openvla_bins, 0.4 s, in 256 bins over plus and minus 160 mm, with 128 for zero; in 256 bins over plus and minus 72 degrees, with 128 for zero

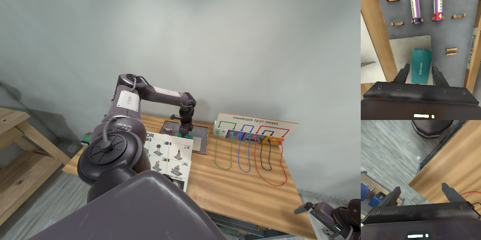R 518 412 471, 0 73 68, -57 -56 60, 110. L 34 107 830, 0 73 68, 41 -62 67, 59. Base. Head 55 43. Camera 705, 0 -73 -68

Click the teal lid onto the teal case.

128 128 128 128 128 128 255 128 94 95 128 128 128 143 128 128 128 128 128
